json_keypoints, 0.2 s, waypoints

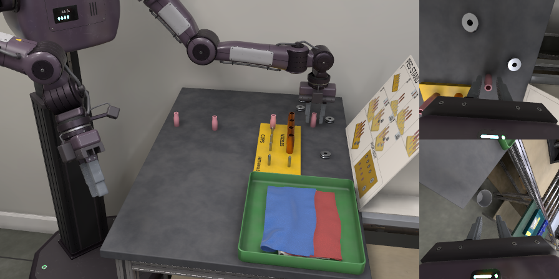R 574 -192 1003, 53 0 -85, 85 0 53, 31. L 471 613 858, 1 0 -100, 75 66 0, 33. Base. Camera 1357 -510 1604, -68 53 -51, 62 79 -1
{"right": {"points": [510.4, -191.8, 1104.8, 552.4, -192.3, 989.5, 595.9, -192.2, 1016.7]}, "left": {"points": [470.4, 612.8, 977.6, 490.7, 630.4, 857.7, 451.5, 595.5, 857.5]}, "base": [0.0, 0.0, 0.000]}

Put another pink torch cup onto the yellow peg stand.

{"right": {"points": [510.4, -192.0, 1104.8, 552.4, -192.3, 989.5, 595.9, -192.3, 1016.7]}, "left": {"points": [470.1, 612.4, 978.0, 488.7, 628.5, 858.1, 452.4, 596.2, 858.0]}}
